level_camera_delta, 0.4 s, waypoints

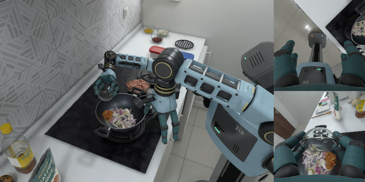R -139 694 818, -4 34 -94, -92 36 16, 61, tips 19 -39 131, 19 38 131, -19 44 131, -19 -43 131. L 88 512 463, 0 100 0, -39 0 92, 112, tips 19 66 131, 19 -66 131, -19 -66 131, -19 66 131. Camera 1790, 2 64 77, 100 -3 0

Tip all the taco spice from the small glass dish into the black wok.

R525490515539500497485t500513498i500477496m500476497r500524497 L500500500500500500500
